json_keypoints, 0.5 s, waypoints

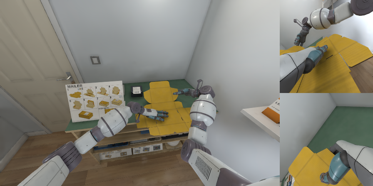R 765 -460 984, 30 91 -30, 72 -42 -55, 57, tips 21 20 153, 30 98 155, 6 96 155. L 606 -218 837, 2 -24 -97, -3 97 -24, 36, tips 73 -128 92, 38 -178 119, 6 -192 123. Base. Camera 149 -14 1530, 77 -14 -62, -18 -98 0
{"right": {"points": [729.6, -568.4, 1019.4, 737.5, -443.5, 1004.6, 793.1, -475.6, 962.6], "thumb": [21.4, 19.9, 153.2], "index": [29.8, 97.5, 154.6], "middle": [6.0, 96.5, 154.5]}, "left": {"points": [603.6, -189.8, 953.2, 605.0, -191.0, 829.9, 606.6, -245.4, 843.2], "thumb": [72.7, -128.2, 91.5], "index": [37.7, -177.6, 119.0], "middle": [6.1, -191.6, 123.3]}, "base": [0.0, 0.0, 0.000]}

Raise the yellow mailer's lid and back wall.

{"right": {"points": [634.7, -570.7, 1060.2, 639.7, -446.6, 1040.5, 709.0, -474.1, 1029.0], "thumb": [21.4, 20.0, 153.2], "index": [30.7, 94.1, 154.3], "middle": [6.0, 95.8, 154.6]}, "left": {"points": [603.3, -195.2, 945.2, 604.0, -196.0, 823.5, 605.2, -235.9, 830.5], "thumb": [71.9, -128.2, 91.7], "index": [37.7, -173.3, 124.3], "middle": [7.0, -176.6, 138.4]}, "base": [-0.1, 0.1, 0.000]}
